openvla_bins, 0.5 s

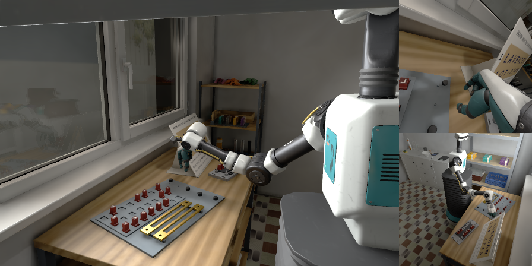R -76 165 1208, -1 97 24, -47 -22 86, 22, tips 15 21 125, 15 73 126, 6 43 74, -9 40 66, -21 39 60. Base. Camera 544, 2 -97 -25

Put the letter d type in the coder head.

120 128 124 128 128 128 59 128 128 128 128 128 128 128 128 128 128 128 128 128 128 128 128 128 128
